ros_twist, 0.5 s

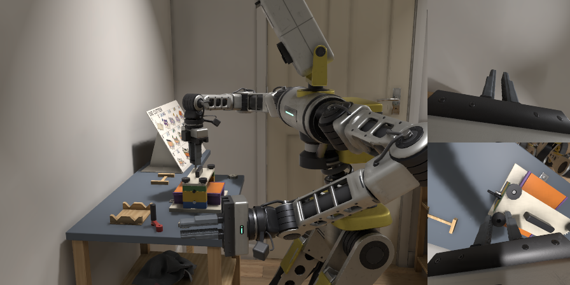R 362 -317 127, 0 0 -100, -44 90 0, 27. L 429 369 169, 100 0 0, 0 0 100, 13. Base. Camera 457 1155 511, -11 -97 -21, -99 11 -2

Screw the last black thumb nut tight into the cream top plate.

right_twist: {linear: {x: -0.001, y: 0.000, z: -0.023}, angular: {x: 0.00, y: -0.01, z: -0.96}}
right_gripper: {position: 0.000}
left_twist: {linear: {x: 0.000, y: 0.000, z: 0.000}, angular: {x: 0.00, y: 0.00, z: 0.00}}
left_gripper: {position: 0.013}
cmd_vel: {linear: {x: 0.000, y: 0.000}, angular: {z: 0.000}}
